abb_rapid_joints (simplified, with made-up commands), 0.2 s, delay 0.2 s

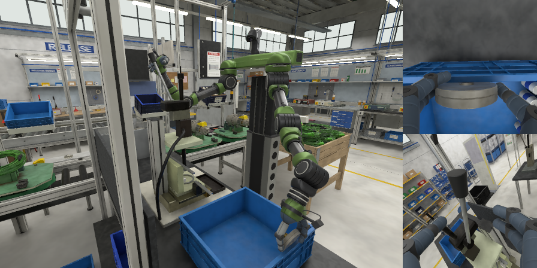R joints 17 62 90 105 -96 92, 689 -160 1660, 57 77 -29, 66 -64 -39, 70, tips 0 -44 145, 12 43 147, -12 43 147. L joints 45 53 28 35 -58 115, 616 690 1052, 0 4 -100, 99 -11 -1, 73, tips 0 46 145, 12 -37 147, -12 -53 146. Torso joints 816. Camera 1142 943 1564, -55 -79 -27, -82 57 -1
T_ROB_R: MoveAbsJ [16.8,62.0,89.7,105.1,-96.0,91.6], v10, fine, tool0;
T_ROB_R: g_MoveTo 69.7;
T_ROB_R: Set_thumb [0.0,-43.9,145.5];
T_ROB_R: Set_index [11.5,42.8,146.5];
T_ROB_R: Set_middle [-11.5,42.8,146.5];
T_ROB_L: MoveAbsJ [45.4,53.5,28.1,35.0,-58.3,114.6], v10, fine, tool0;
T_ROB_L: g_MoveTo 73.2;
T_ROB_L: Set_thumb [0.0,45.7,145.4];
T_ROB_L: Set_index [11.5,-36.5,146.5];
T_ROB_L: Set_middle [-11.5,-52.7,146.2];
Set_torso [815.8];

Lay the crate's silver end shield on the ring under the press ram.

T_ROB_R: MoveAbsJ [16.9,62.0,89.7,105.2,-96.0,91.6], v10, fine, tool0;
T_ROB_R: g_MoveTo 70.0;
T_ROB_R: Set_thumb [0.0,-43.7,145.4];
T_ROB_R: Set_index [11.5,43.4,146.5];
T_ROB_R: Set_middle [-11.5,43.4,146.5];
T_ROB_L: MoveAbsJ [40.5,38.2,56.0,29.9,-66.8,127.1], v600, fine, tool0;
T_ROB_L: g_MoveTo 58.3;
T_ROB_L: Set_thumb [0.0,34.2,144.6];
T_ROB_L: Set_index [11.5,-36.1,146.5];
T_ROB_L: Set_middle [-11.5,-34.3,145.5];
